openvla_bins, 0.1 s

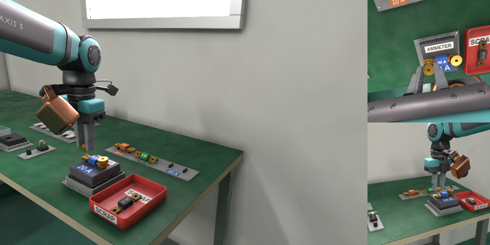R -254 55 633, -4 95 31, 86 19 -47, 23. Camera 359, 4 -95 -31

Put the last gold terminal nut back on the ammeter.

128 131 129 128 128 128 0
